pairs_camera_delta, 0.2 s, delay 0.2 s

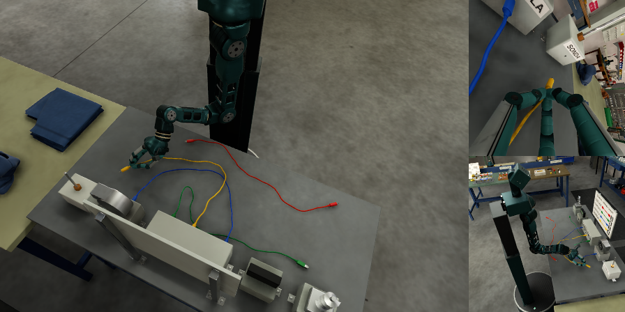R -397 31 1134, -80 58 17, -60 -80 -5, 0, tips 0 -9 152, 4 2 152, -7 4 152. Base. Camera 1032, 5 -55 -83

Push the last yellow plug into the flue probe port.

position x=-56 y=+8 z=-5 rotation rx=-1.8 ry=-12.0 rz=-13.8 grip=+6 thumb thumb_x=+0 thumb_y=+15 thumb_z=-8 index index_x=-18 index_y=-10 index_z=-13 middle middle_x=+19 middle_y=-11 middle_z=-13 | base forward=+0 left=+0 turn_left=+0.0
